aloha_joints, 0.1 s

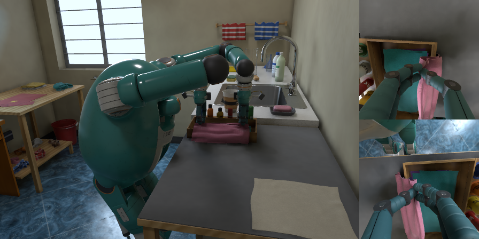R joints 122 12 -79 106 100 -77 25, 239 153 77, -1 4 -100, -5 100 4, 0, tips 0 -13 143, 12 -3 145, -12 -1 143. L joints 105 67 -80 117 -82 85 -14, 424 169 82, 1 4 -100, 5 -100 -4, 0, tips 0 10 145, 12 -2 146, -12 -3 146. Torso joints 452. Base. Camera 516 -1000 524, -29 89 -35, 95 30 -4
[1.824, 1.161, -1.389, 2.036, -1.429, 1.491, -0.253, 0.00, 0.000, 0.010, 0.145, 0.012, -0.002, 0.146, -0.012, -0.003, 0.146, 2.131, 0.216, -1.385, 1.846, 1.753, -1.343, 0.441, 0.00, 0.000, -0.013, 0.143, 0.012, -0.003, 0.145, -0.012, -0.001, 0.143, 0.452, 0.000, 0.000, 0.000]

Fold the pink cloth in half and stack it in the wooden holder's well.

[1.814, 1.168, -1.403, 2.036, -1.446, 1.502, -0.263, 0.00, 0.000, -0.009, 0.134, 0.012, 0.013, 0.138, -0.012, 0.012, 0.138, 2.119, 0.196, -1.393, 1.832, 1.724, -1.319, 0.446, 0.00, 0.000, 0.001, 0.136, 0.012, -0.016, 0.138, -0.012, -0.009, 0.139, 0.452, 0.000, 0.000, 0.000]
